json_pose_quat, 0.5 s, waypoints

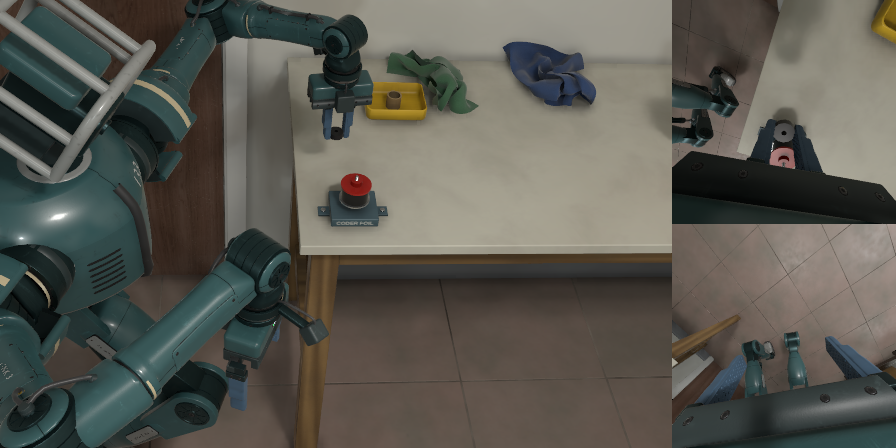R 391 -143 208, 0 0 -100, 0 -100 0, 110. L 317 466 129, 0 0 -100, 86 51 0, 25. Base. Camera 639 -820 1205, -16 69 -71, 95 30 8
{"right": {"position": [0.391, -0.143, 0.208], "rotation": [0.000, 1.000, 0.000, 0.000], "gripper": 0.110}, "left": {"position": [0.317, 0.466, 0.129], "rotation": [0.000, 0.493, 0.870, 0.002], "gripper": 0.025}, "base": [0.000, 0.000, 0.000]}

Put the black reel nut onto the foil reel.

{"left": {"position": [0.380, 0.401, 0.130], "rotation": [-0.002, 0.400, 0.916, 0.002], "gripper": 0.017}}
